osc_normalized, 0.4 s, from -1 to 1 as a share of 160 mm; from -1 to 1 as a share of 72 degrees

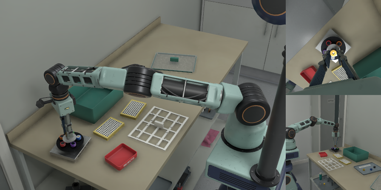R 693 181 96, 1 0 -100, 90 -43 1, 24. Base. Camera -130 913 1035, 43 -69 -59, -86 -51 -3

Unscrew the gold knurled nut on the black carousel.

[0.000, 0.000, 0.000, 0.000, 0.000, 0.088, 0.74, 0.000, 0.000, 0.000]
